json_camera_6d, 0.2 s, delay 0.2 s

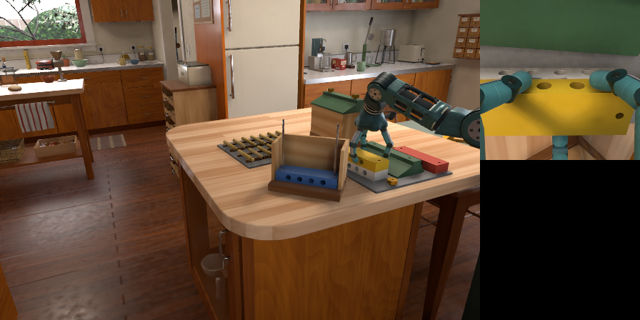R 410 -15 1106, 3 93 37, -6 37 -93, 71, tips 0 -42 152, 37 21 152, -41 24 152. Base. Camera 1377, -3 -93 -37
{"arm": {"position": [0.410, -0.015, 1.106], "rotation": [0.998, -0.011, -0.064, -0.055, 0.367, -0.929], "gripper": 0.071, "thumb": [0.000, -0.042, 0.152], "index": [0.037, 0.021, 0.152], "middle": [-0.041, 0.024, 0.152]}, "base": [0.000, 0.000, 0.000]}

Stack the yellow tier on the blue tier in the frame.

{"arm": {"position": [0.410, -0.026, 1.101], "rotation": [0.998, -0.011, -0.063, -0.055, 0.367, -0.929], "gripper": 0.051, "thumb": [0.000, -0.029, 0.149], "index": [0.023, 0.013, 0.149], "middle": [-0.024, 0.014, 0.149]}, "base": [0.000, 0.000, 0.000]}
